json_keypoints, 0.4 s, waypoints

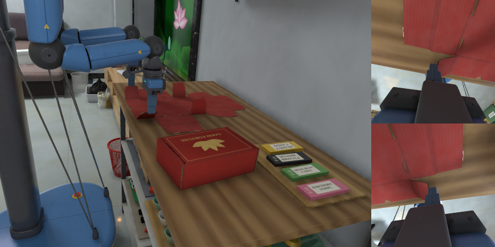R 373 -179 61, 0 -1 -100, 3 -100 1, 0. L 364 178 60, 0 1 -100, 3 -100 -1, 0. Base. Camera 129 -1119 431, 35 85 -39, 94 -35 7
{"right": {"points": [372.9, -178.4, 180.7, 372.7, -169.5, 60.6, 373.2, -189.5, 60.8]}, "left": {"points": [364.4, 176.9, 180.3, 364.6, 167.9, 60.3, 364.1, 187.9, 60.4]}, "base": [0.0, 0.0, 0.000]}

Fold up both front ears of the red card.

{"right": {"points": [374.0, -199.4, 142.7, 374.0, -188.4, 22.7, 374.4, -209.9, 22.7]}, "left": {"points": [363.5, 197.6, 142.3, 363.3, 187.5, 22.4, 363.0, 207.5, 22.3]}, "base": [-0.4, -0.1, 0.000]}
